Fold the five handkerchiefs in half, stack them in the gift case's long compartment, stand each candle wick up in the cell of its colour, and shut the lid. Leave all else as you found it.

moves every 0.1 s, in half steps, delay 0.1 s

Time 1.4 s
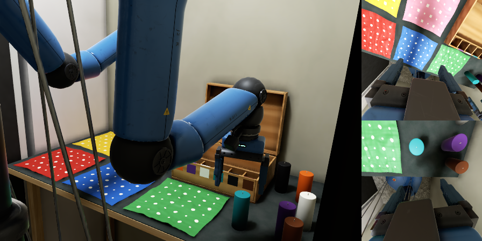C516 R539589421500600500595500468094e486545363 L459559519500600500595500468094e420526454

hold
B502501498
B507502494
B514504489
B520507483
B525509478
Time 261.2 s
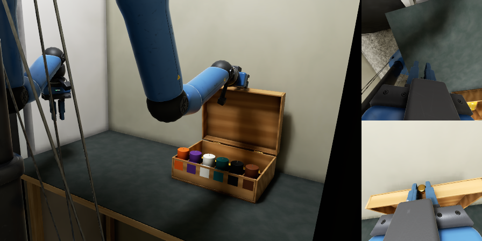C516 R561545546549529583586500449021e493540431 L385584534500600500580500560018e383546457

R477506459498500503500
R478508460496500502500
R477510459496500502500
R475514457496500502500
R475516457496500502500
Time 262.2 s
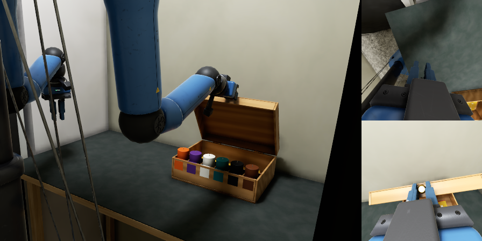C516 R547553523547536580586500450021e480546409 L385584534500600500580500560018e383546457

R479528463496500505500
R480530464496500502500
R480532464496500502500
R480534464496500502500
R482536465496500502500
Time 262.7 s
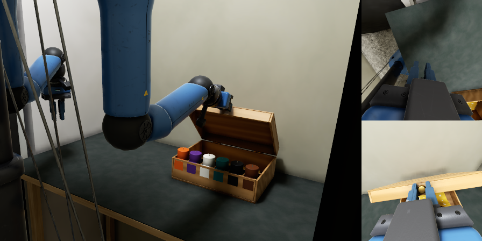C516 R541561513546540579586501450021e474546399 L385584534500600500580500560018e383546457

R482536468496500502500
R484538469496500502500
R485540470496500502500
R484542472495500503500
R486542473
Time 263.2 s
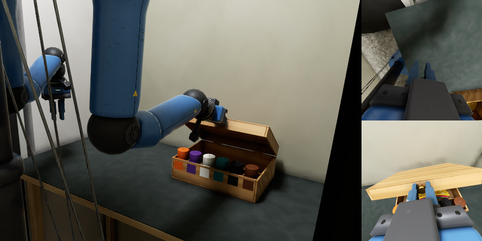C516 R536572504545544578587500450021e469545391 L385584534500600500580500560018e383546457

R489542476496500502500
R489540478496500502500
R491540480496502502500
R491538483496502502500
R493536487
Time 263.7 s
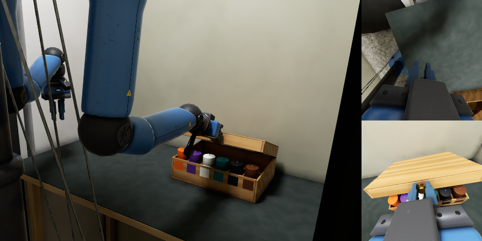C516 R533583498545547576586500449021e466544386 L385584534500600500580500560018e383546457

R493534487496500502500
R496532489
R496530489
R496524492499500502500
R498520493
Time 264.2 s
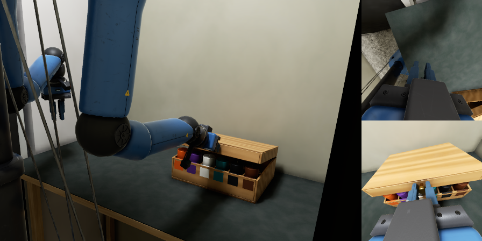C516 R531592495544549575586500449021e466544385 L385584534500600500580500560018e383546457

R498514496499500502500
R500512497
hold
hold
hold
R501502498
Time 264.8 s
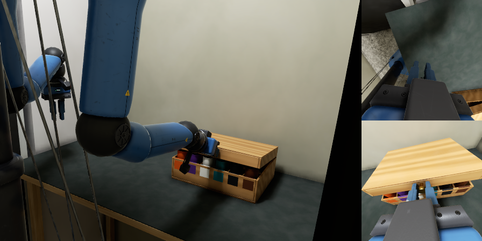C516 R531596495543550575586501449021e466544385 L385584534500600500580500560018e383546457

R500506497
R500508497497500500500
R500508497
R500508497
R500508497
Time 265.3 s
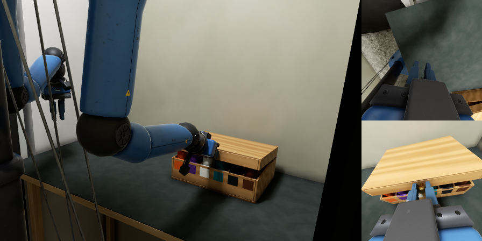C516 R530597494543551574586500450021e466544385 L385584534500600500580500560018e383546457

R500506497
R500508497
R500510497499500502500
R500510497
R500510497
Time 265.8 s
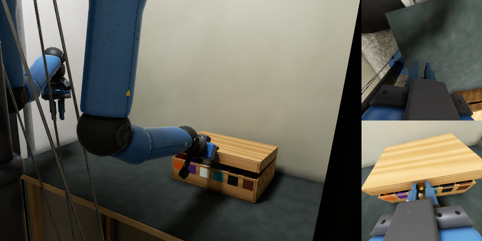C516 R530600494543551574586500450021e466544385 L385584534500600500580500560018e383546457

R500510497
R500510497499500502500
R500510497
R500508497
R500508497
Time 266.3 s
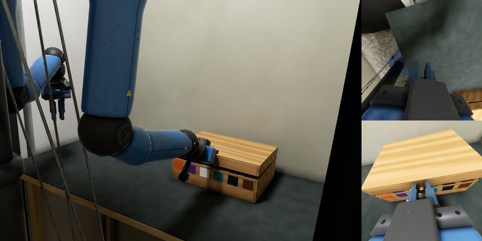C516 R530603494543552574586501450021e466544386 L385584534500600500580500560018e383546457

R500510497497500500500
R500508497
R500506497
R500506497
R500506497
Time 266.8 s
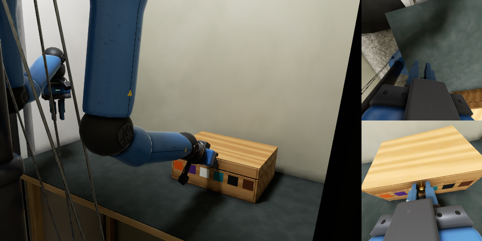C516 R530605493543553574586500450021e467544387 L385584534500600500580500560018e383546457

R500506497
R500508497
R500512497
hold
R501500498
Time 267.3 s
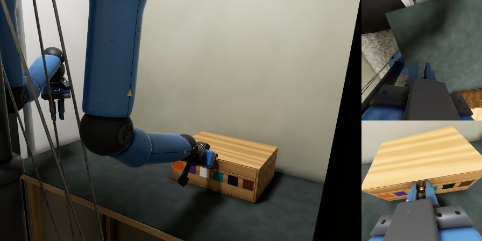C516 R530606493543552574586500450021e467544387 L385584534501600500580499560018e383546457

hold
hold
hold
hold
hold
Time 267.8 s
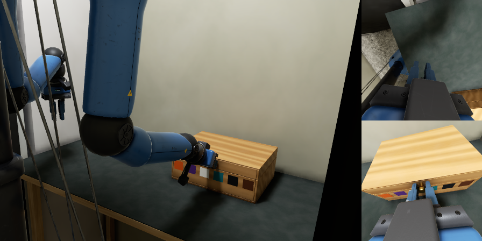C516 R530606493542553573586500450021e467544387 L385584534500600500580500560018e383546457

R501500498500500500524
hold
hold
hold
hold
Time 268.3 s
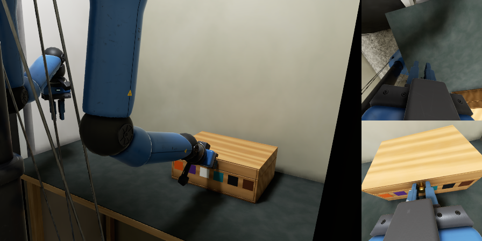C516 R530606493542553573587500450027e467544387 L385584534500600500580500560018e383546457

hold
hold
hold
hold
hold
R492494488500500500505 L500500500500500500515
